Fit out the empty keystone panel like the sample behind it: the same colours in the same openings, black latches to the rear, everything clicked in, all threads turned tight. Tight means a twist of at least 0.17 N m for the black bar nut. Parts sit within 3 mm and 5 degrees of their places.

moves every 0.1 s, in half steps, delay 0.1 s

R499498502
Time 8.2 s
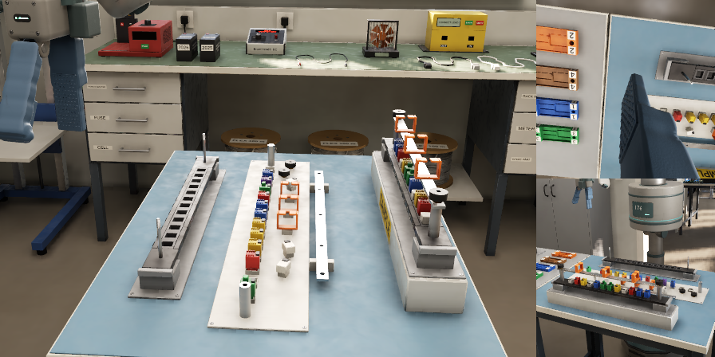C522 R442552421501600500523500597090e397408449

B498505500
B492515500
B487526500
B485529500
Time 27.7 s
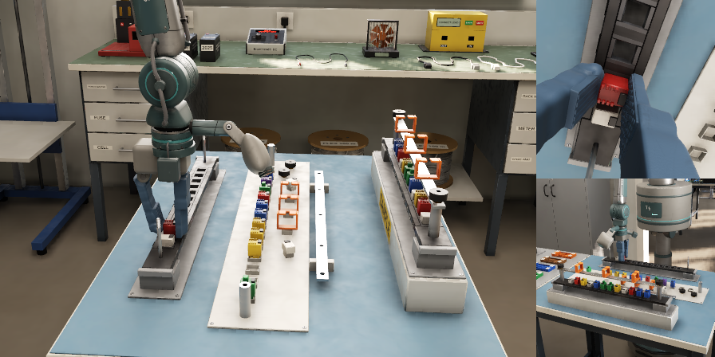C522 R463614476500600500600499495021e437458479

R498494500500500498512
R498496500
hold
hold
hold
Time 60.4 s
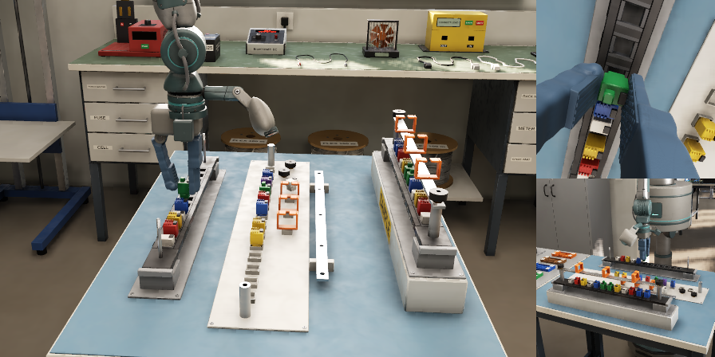C522 R464608506501600500600499494021e436452503

hold
R498496496
hold
R498498496
hold
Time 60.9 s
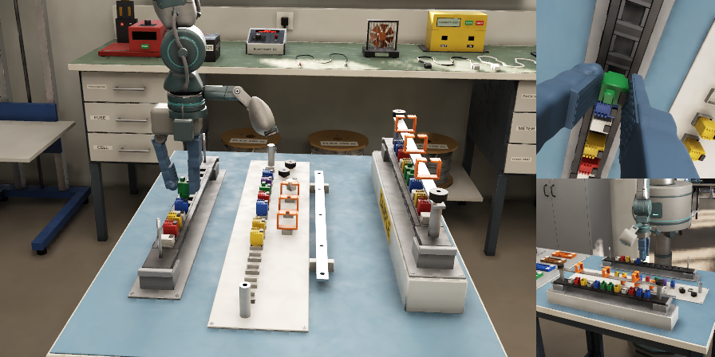C522 R464608506501600500600499494021e436452503

hold
R498508498
R498520498
R496526498
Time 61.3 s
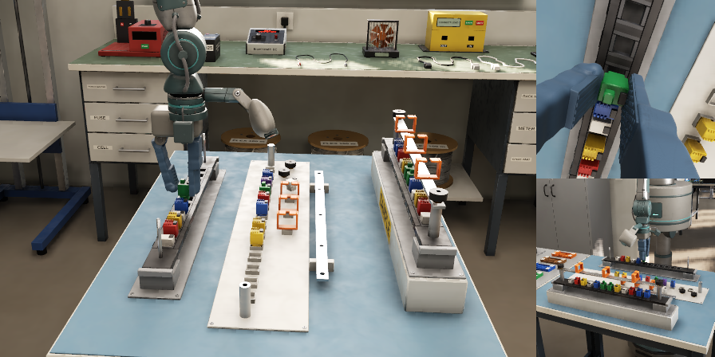C522 R464610506501600500600499494021e437455503

R498524498
R498520498
R498518498
R498518498
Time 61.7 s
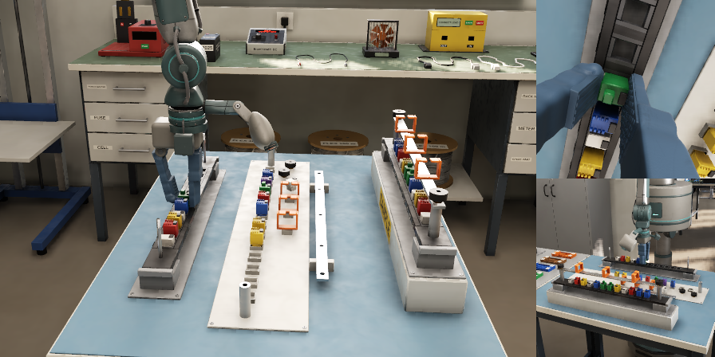C522 R464614506501600500600499494021e438458503

R498522498
R498524498
R498522498
R498514498
R498504498
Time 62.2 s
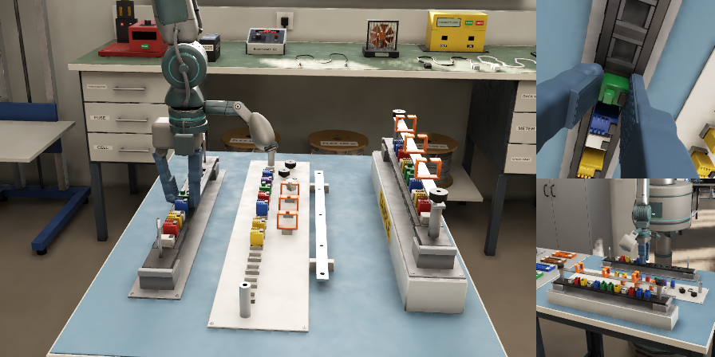C522 R464614506500600500600500494021e438459503

R498498498
R498494498
hold
hold
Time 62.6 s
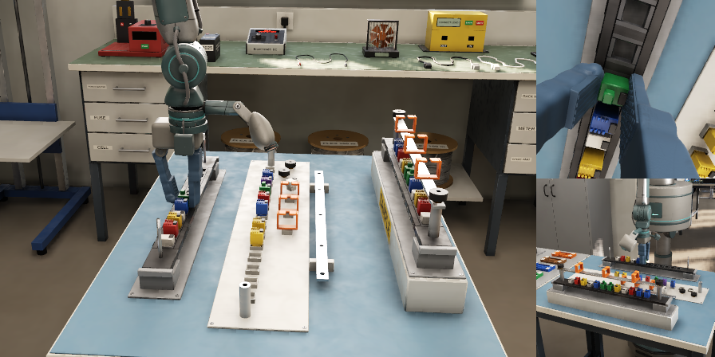C522 R464614506500600500600500494021e438458503

R498494498500500498512
R498496498
hold
hold
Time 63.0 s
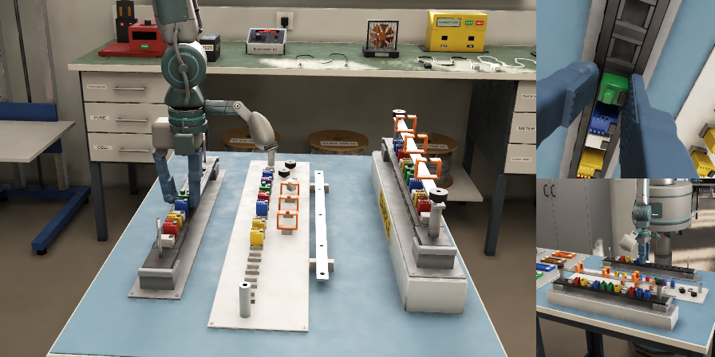C522 R464614506501600500600499494033e438458503

R498498500
hold
hold
hold
R498476500
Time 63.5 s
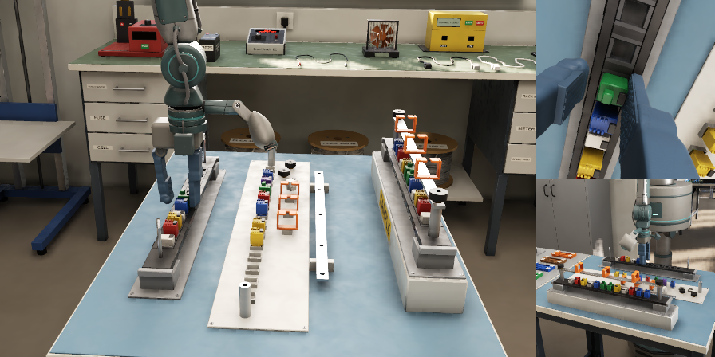C522 R465614506501600500600499494033e438458503

R504454504
R525442517
R546444533
R565458548
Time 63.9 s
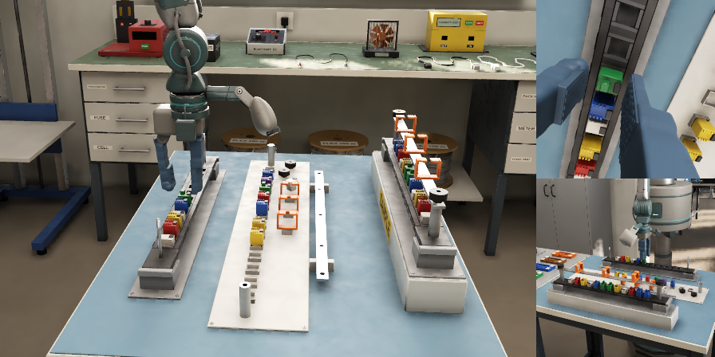C522 R468605509501600500600499494033e435450505

R573474554
R577488556
R577496556500500500500
R577506556
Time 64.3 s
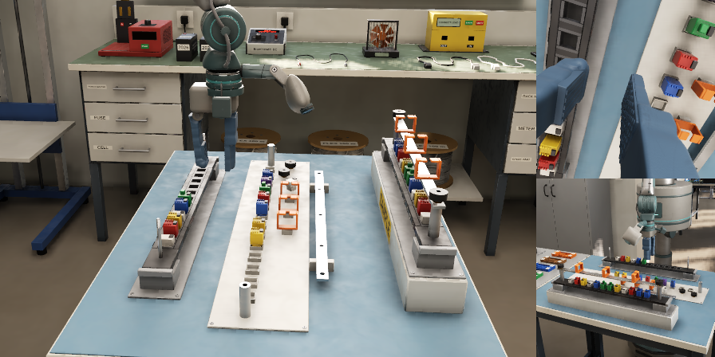C522 R484600520501600500600499494033e436456512

R573516554
R560530545
R546542532
R525542517
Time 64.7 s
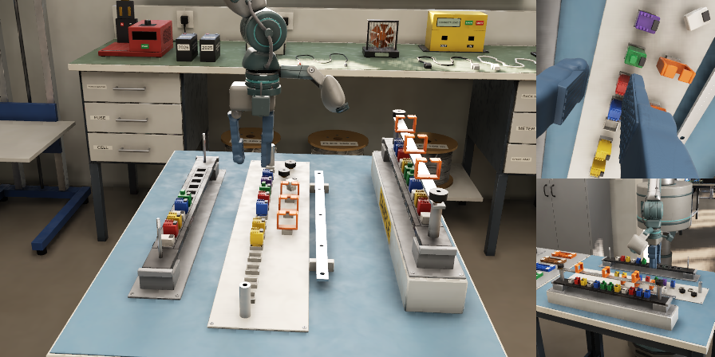C522 R499606531500600499600500494033e439470517

R508534506
R500518500
hold
hold
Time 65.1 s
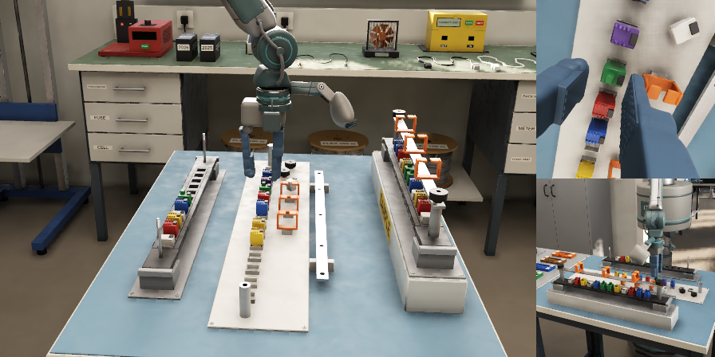C522 R501612533501600500600499494033e440476517

hold
R496516498
R496534498500502500500
R494540498
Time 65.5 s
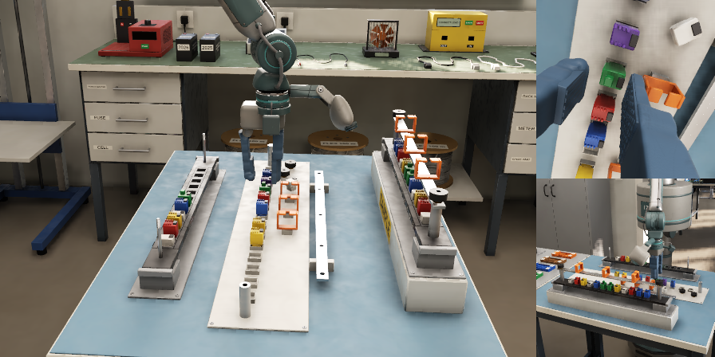C522 R501617533500600500600500494033e440479518

R494532498
R494516498
hold
hold
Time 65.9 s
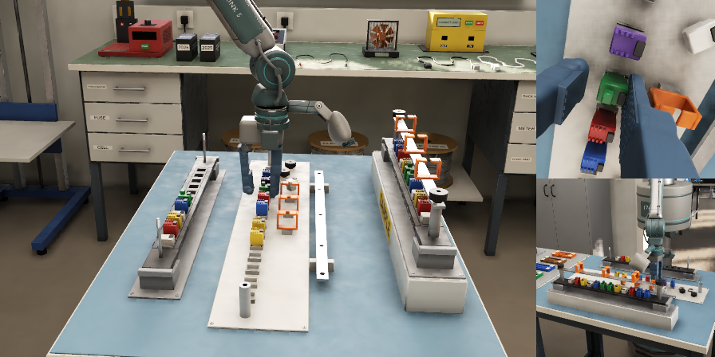C522 R501621533500600500600499494033e440483518

R498496498500500500467
hold
hold
hold
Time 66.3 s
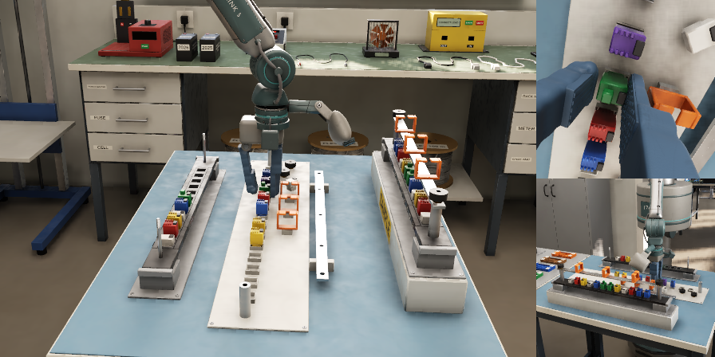C522 R501620533500600500600500494021e440483518

hold
hold
R496472498
R492444497
R475422488
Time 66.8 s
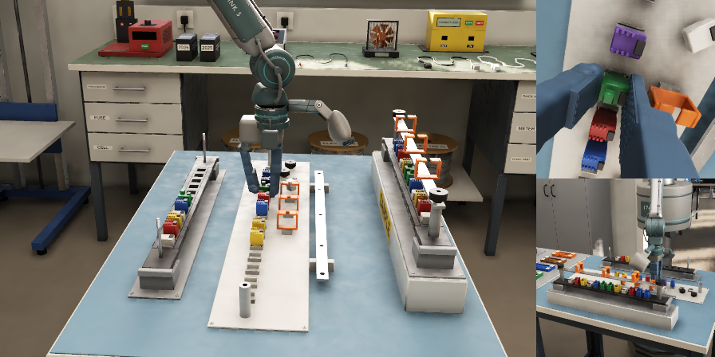C522 R501617533501600500600499494021e440478517

R452418475500500500500
R429432462
R413454452
R402478447
